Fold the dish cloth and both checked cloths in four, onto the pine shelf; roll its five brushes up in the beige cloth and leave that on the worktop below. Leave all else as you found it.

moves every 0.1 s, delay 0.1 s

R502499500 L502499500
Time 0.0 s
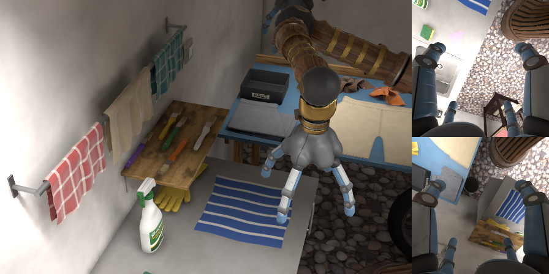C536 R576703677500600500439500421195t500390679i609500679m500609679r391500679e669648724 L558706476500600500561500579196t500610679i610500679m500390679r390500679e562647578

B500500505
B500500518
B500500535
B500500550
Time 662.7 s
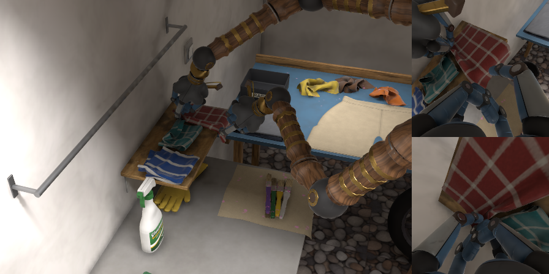C536 R475770657467592520458505409000t500496674i474500609m499515680r516500640e590657661 L518770637445568548554485583052t500542679i473500610m500470679r515500640e582738503

Rt500489503m501502499 Lt500499498
Lt500496497
Rt500489503 Lt500497498
Rt500489502
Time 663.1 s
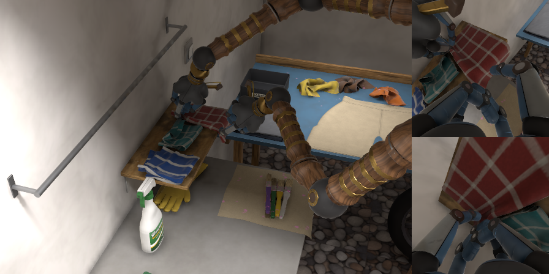C536 R475770657467592520458505409006t500489676i474500609m500515678r516500640e590657661 L518770637445568548554485583054t500543677i473500610m500470679r515500640e582738503

Rt500489502
Rt500489502
Rt500489501
Rt500489501
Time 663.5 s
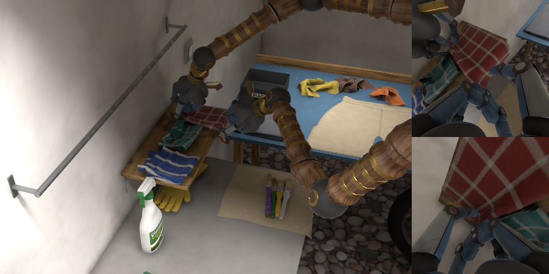C536 R475770657467592520458505409023t500475679i474500609m500517679r516500640e590657661 L518770637445568548554485583052t500542675i473500610m500470679r515500640e582738503

Rt500489500
Rt500489500
Rt500489500
Rt500489499
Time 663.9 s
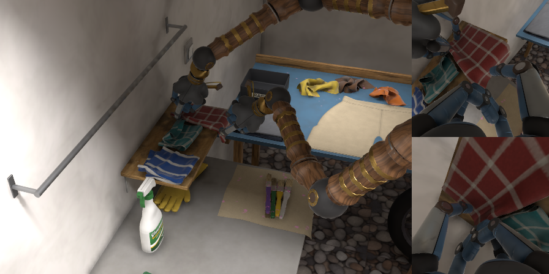C536 R475770657467592520458505409037t500461679i474500609m500517679r516500640e590657661 L518770637445568548554485583052t500542675i473500610m500470679r515500640e582738503

Rt500490499
R501497498t500494498 L501499497
R500491497t500500498 L502498491
R500485496t500503498 L504497485
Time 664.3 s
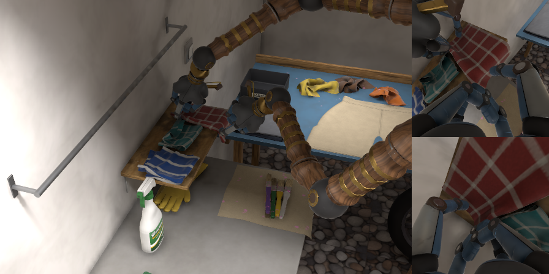C536 R475769657467592520458505409047t500450678i474500609m500517679r516500640e590657661 L518770636445568548554485583052t500542675i473500610m500470679r515500640e582738502

R501483496e498492499 L504497484499501502500
R501485496t500501499e496494498 L504498487498503504500
R501487497e497495498 L504498489497504506500
R501488498 L503499490496504507500
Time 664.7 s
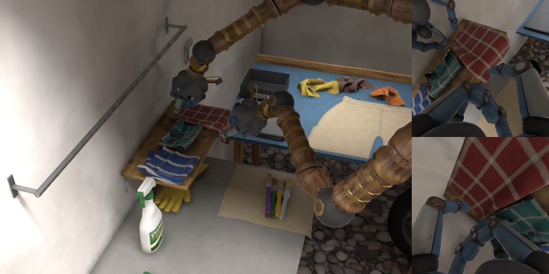C536 R475763656467592521458505409044t500453676i474500609m500517679r516500640e590652662 L520769631444567548556488582052t500542675i473500610m500470679r515500640e586741498

R501487498 L503499491496505507500
R502489497 L504499491496505507500
R502489497 L504499491495505508500
R502490497 L504498492495506508500
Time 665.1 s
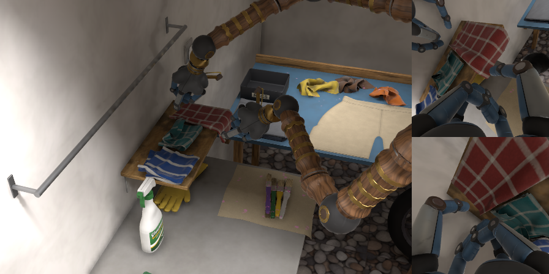C536 R475759655467592520458505409044t500453676i474500609m500517679r516500640e591649663 L521769628441564549563499578052t500542675i473500610m500470679r515500640e589744493

R502492497 L504499492495506508500
R502494497 L504500492495506509500
R502495496 L504499493495506509500
R502495496499499500500 L505500494495507509500
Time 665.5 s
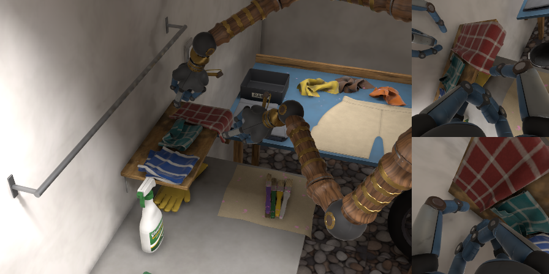C536 R475755654467592520458505409044t500453676i474500609m500517679r516500640e591647663 L522769624437559550570516570052t500542675i473500610m500470679r515500640e592746490

R503495495 L505501493494507510500
R504494493500499499500 L505500493494507511500
R504494491500499499500 L506501493494507511500
R503495490499499500500 L505501492494507510500e506504491
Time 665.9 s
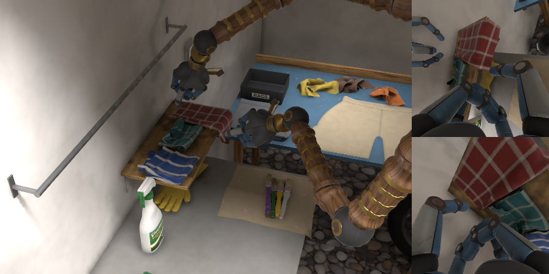C536 R476753653468593519460505409044t500453676i474500609m500517679r516500640e592646664 L524769622434554552573533560052t500542675i473500610m500470679r515500640e596748486

R503496490499499500500 L505501492494508511500e506504491
R504496490 L505501494494508511500
R504496489499499500500 L505502494494508511500
R504496489e498496498 L505502494494508511500
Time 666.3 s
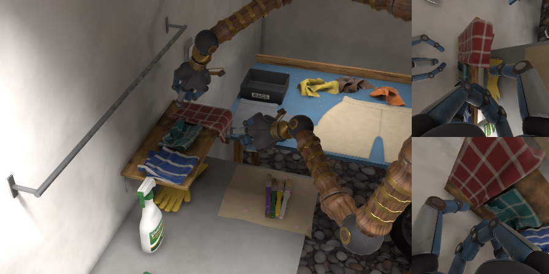C536 R477752649467593518461504408044t500453676i474500609m500517679r516500640e592645664 L526770620432548555573550547052t500542675i473500610m500470679r515500640e601750481

R504496489500499500500e497496497 L505502494494508511500
R504496488500498500500 L504502494494508512500
R504498488499499499500 L504503495494508512500
R504498489499499499500 L504503496493508511500
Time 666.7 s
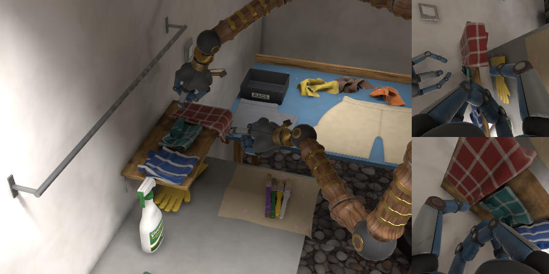C536 R479751644467593516463503407044t500453676i474500609m500517679r516500640e592643665 L528771618431542559567567532052t500542675i473500610m500470679r515500640e608751478

R503498489 L503502496493508511500
R502498490500499500500 L503501496494508511500
R502499490499499500500 L504502497494508511500
R502499490499499500500 L503502497494508511500
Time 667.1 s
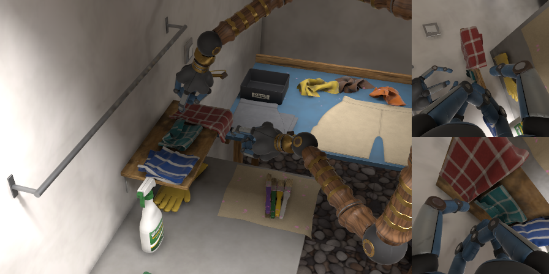C536 R480751641468593515464503407044t500453676i474500609m500517679r516500640e592643664 L529772617432537563559578518052t500542675i473500610m500470679r515500640e615752475

R502499490 L503502497494508511500
R502499490500499500500 L502502497494507511500
R502500491 L502503498494507511500
R502501491 L501503497494507510500
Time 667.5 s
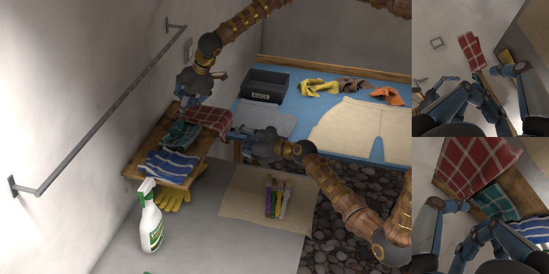C536 R480751636467594514465502406044t500453676i474500609m500517679r516500640e592643664 L530773617434531568544590501052t500542675i473500610m500470679r515500640e620753474

R502501491500499500500 L501503497495507509500
R501500491e495501496 L502503498495507509500
R501500491e494501495 L502502498495507509500
R501500491499499500500e495502496 L502502497495507509500
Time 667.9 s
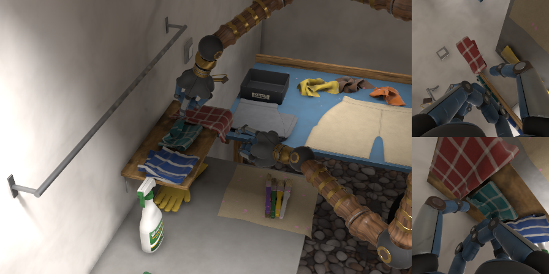C536 R480752633467593513466502406044t500453676i474500609m500517679r516500640e591643663 L530775617437528573530595489052t500542675i473500610m500470679r515500640e624754473

R501500492e496503496 L501502497495506509500e499498500
R502502492 L502503498495506508500
R501502492 L502502499496506507500
R500501492 L500502498496505507500
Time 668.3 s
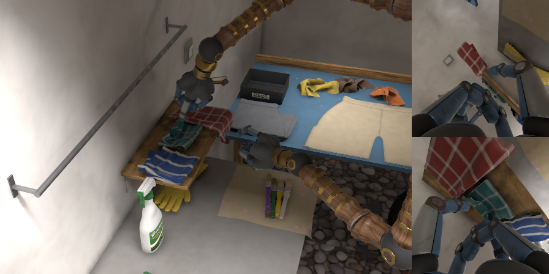C536 R480753630467594512467501406044t500453676i474500609m500517679r516500640e590644662 L531776617441526577516597479052t500542675i473500610m500470679r515500640e626754473

R500501492500499499500 L501502498496505507500
R501501493 L501502498496505506500
R501501494 L501502498497505506500
R501500494 L500501498497504506500
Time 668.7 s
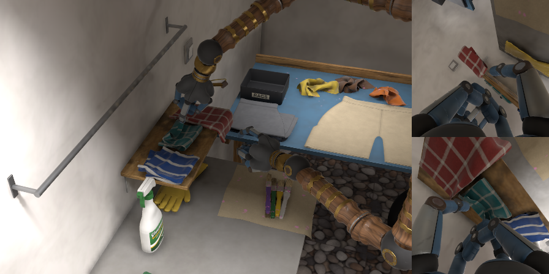C536 R480754628468594512468501405044t500453676i474500609m500517679r516500640e588644661 L531777617444525579506596473052t500542675i473500610m500470679r515500640e626754472

R501500495 L501501499497503505500
R501500495 L501500498498503504500
L501500498
hold
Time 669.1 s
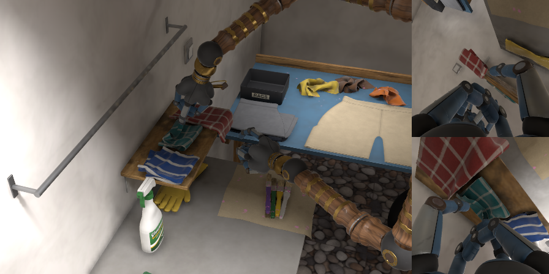C536 R480754626468594512468501405044t500453676i474500609m500517679r516500640e588645660 L531778617447524581496595469052t500542675i473500610m500470679r515500640e626754472

hold
Rm500506500
hold
Rm500506500
Rm500506500
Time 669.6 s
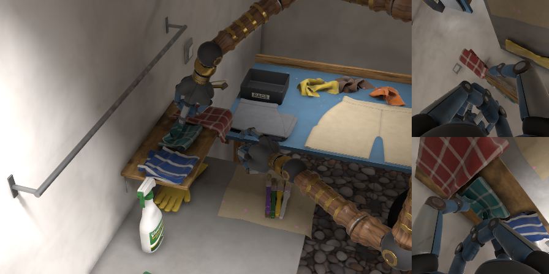C536 R480754626468594512468501405049t500453676i474500609m500522679r516500640e588645660 L531778617447524581496595469052t500542675i473500610m500470679r515500640e626754472

Rm500506500
Rm500506500
Rm500506499
Rm500506499
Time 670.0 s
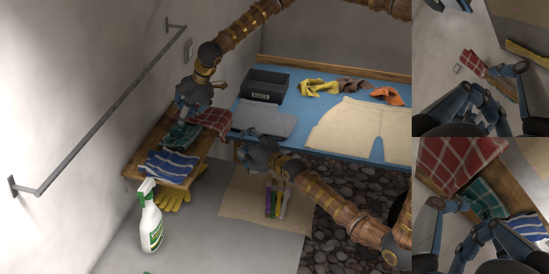C536 R480754626468594512468501405054t500453676i474500609m500527679r516500640e588645660 L531778617447524581496595469052t500542675i473500610m500470679r515500640e626754472

Rm500506499
Rm500506499
Rm500507500
Rm500509501
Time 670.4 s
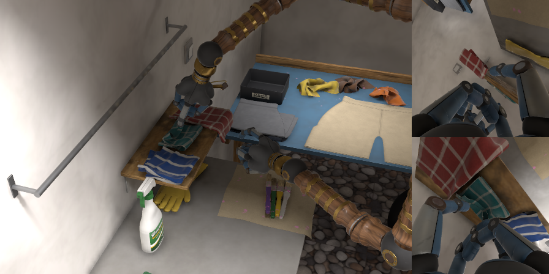C536 R480754626468594512468501405062t500453676i474500609m500534677r516500640e588645660 L531778617447524581496595469052t500542675i473500610m500470679r515500640e626754472

Rm500510501
Rm500510501
Rm500510501
Rm500508501
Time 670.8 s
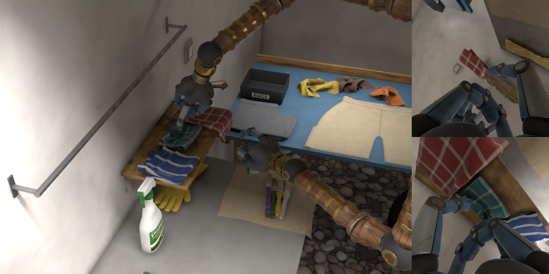C536 R480754626468594512468501405073t500453676i474500609m500546678r516500640e588645660 L531778617447524581496595469052t500542675i473500610m500470679r515500640e626754472

hold
hold
R501501498499500500500t500499501
R501502498t500498501
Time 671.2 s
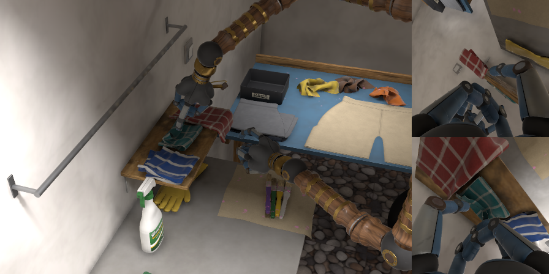C536 R480755626468594512468501405079t500453676i474500609m500552679r516500640e588645660 L531778617447524581496595469052t500542675i473500610m500470679r515500640e626754472

R501502499t500496502
R501502499500499501500t500496502
R501503499
R501503498t500498501
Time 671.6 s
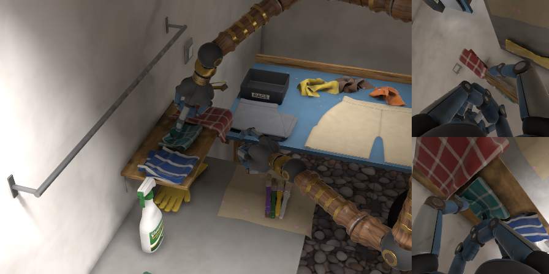C536 R480756626467594511468500405083t500449678i474500609m500552679r516500640e588646661 L531778617447524581496595469052t500542675i473500610m500470679r515500640e626754472

R500503498
R500503499
R501503499
R501503499499500500500
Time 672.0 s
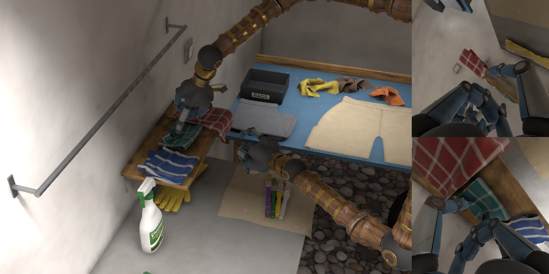C536 R480758626467594510468499405084t500448679i474500609m500552679r516500640e588648661 L531778617447524581496595469052t500542675i473500610m500470679r515500640e626754472

R500504499
R500504499
R500504498
R500504498
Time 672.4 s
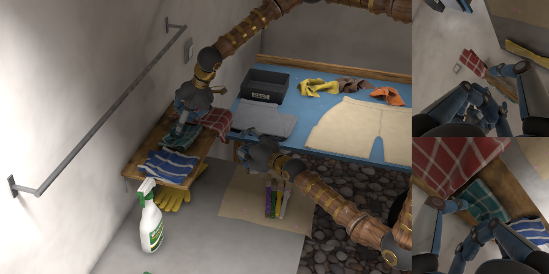C536 R479760626467594509468499405084t500448679i474500609m500552679r516500640e588650660 L531778617447524581496595469052t500542675i473500610m500470679r515500640e626754472

R500504498
R500504499499500501500e497503497
R500505499e497504497
R500504499
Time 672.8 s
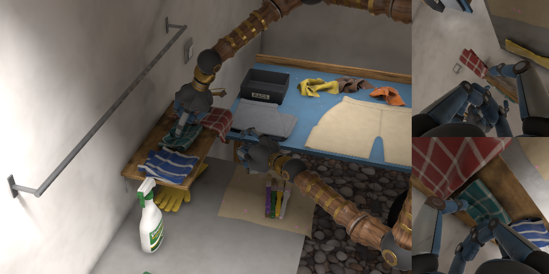C536 R479762626467594509468497405084t500448679i474500609m500552679r516500640e588651660 L531778617447524581496595469052t500542675i473500610m500470679r515500640e626754472

R500505499500499500500
R499504499
R499506499
R499506499
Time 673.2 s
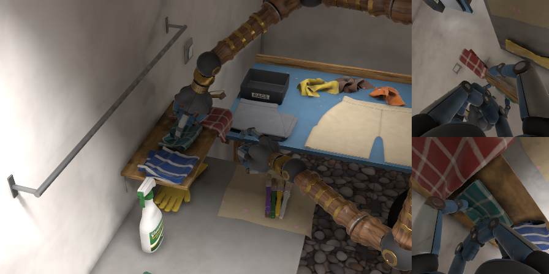C536 R478765626467594508469497405084t500448679i474500609m500552679r516500640e587653659 L531778617447524581496595469052t500542675i473500610m500470679r515500640e626754472

R499506499
R498505499
R497503500
R496500500
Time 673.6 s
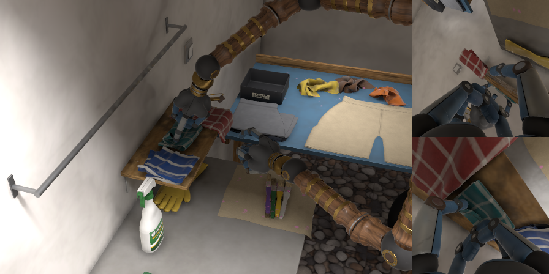C536 R477768627467594508469497405084t500448679i474500609m500552679r516500640e587655658 L531778617447524581496595469052t500542675i473500610m500470679r515500640e626754472

R495499501
R494500501
R493500501
R493499500
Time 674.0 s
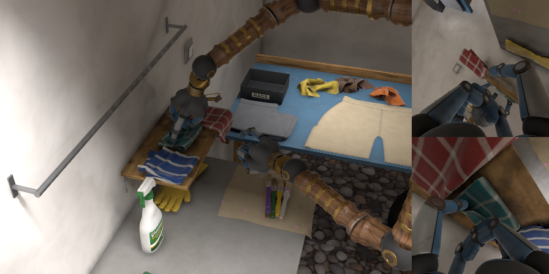C536 R475769628467594508469497405084t500448679i474500609m500552679r516500640e585657657 L531778617447524581496595469052t500542675i473500610m500470679r515500640e626754472

R494498501
R495497501
R495495501
R494494500
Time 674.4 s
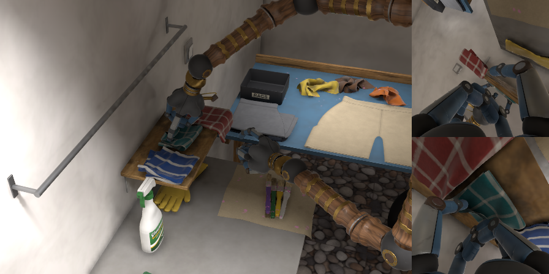C536 R471768629467594508469497405084t500448679i474500609m500552679r516500640e584658655 L531778617447524581496595469052t500542675i473500610m500470679r515500640e626754472

R494494500e493500493
R494495501e494500493
R493496501e495501493
R494497500
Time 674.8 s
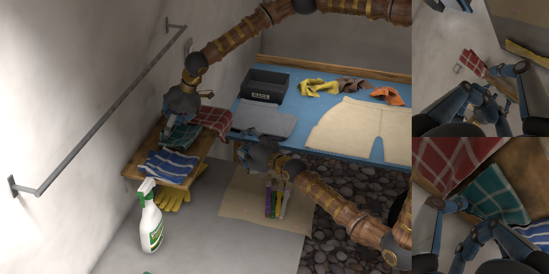C536 R468766630467594508469497405084t500448679i474500609m500552679r516500640e582657654 L531778617447524581496595469052t500542675i473500610m500470679r515500640e626754472

R494498501
R494498501
R496498500
hold
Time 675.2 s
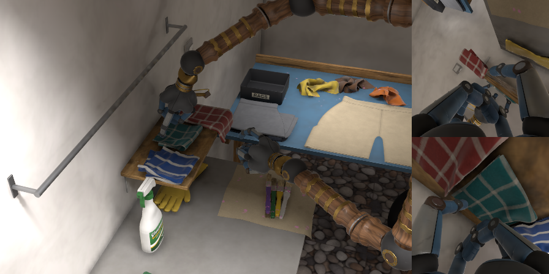C536 R465766631467594508469497405084t500448679i474500609m500552679r516500640e581657652 L531778617447524581496595469052t500542675i473500610m500470679r515500640e626754472

hold
R498499500
R495499501
R493500501
